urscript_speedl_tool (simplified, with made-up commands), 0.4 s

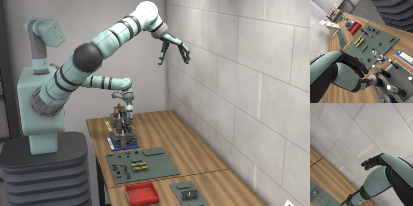R 60 291 1413, 0 100 0, 97 0 24, 81, tips 13 -10 103, 18 89 104, 3 90 105. L -163 740 2004, 0 100 -1, -26 1 96, 10, tips 13 -28 104, 20 -50 105, 6 -51 105. Base. Camera 1756, -1 30 95, 100 3 0

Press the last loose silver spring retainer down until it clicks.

right: speedl(in_tool([0.000, 0.000, 0.000, 0.00, 0.00, 0.00]), a=5)
right: rq_move(0)
right: set_thumb([0.000, 0.000, 0.000])
right: set_index([0.000, 0.000, 0.000])
right: set_middle([0.000, 0.000, 0.000])
left: speedl(in_tool([-0.002, 0.108, 0.023, 0.00, 0.00, 0.00]), a=5)
left: rq_move(223)
left: set_thumb([0.000, 0.000, 0.000])
left: set_index([0.000, 0.000, 0.000])
left: set_middle([0.000, 0.000, 0.000])
set_base([0.000, 0.000, 0.000])
